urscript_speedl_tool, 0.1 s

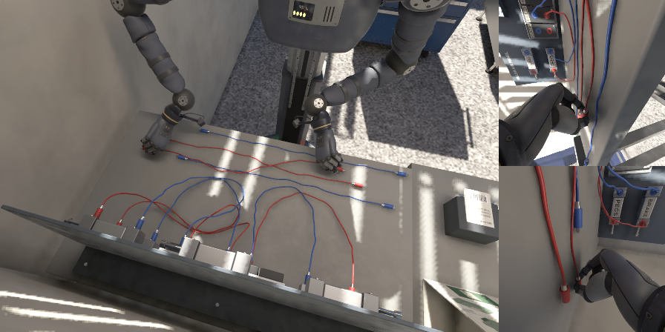R -368 836 535, -77 64 2, -3 0 -100, 1, tips 15 34 124, 16 58 125, 6 44 68, -9 40 61, -21 39 55. L 286 835 451, 70 64 -33, 42 1 91, 0, tips 15 -36 124, 17 -59 126, 7 -44 69, -10 -40 61, -21 -40 55. Base. Camera 848, -1 88 48, 100 1 0

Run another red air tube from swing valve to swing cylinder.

speedl(in_tool([-0.007, 0.002, -0.007, 0.00, 0.00, 0.00]), a=5) # right
rq_move(254) # right
set_thumb([0.000, 0.000, 0.000]) # right
set_index([0.000, 0.000, 0.000]) # right
set_middle([0.000, 0.001, -0.014]) # right
set_ring([0.000, 0.000, 0.000]) # right
set_little([0.000, 0.000, 0.000]) # right
speedl(in_tool([-0.007, -0.001, -0.004, 0.00, 0.00, 0.00]), a=5) # left
rq_move(255) # left
set_thumb([0.000, 0.000, 0.000]) # left
set_index([0.000, 0.000, 0.000]) # left
set_middle([0.000, 0.000, -0.010]) # left
set_ring([0.000, 0.000, 0.000]) # left
set_little([-0.004, 0.000, -0.010]) # left
set_base([0.000, 0.000, 0.00])
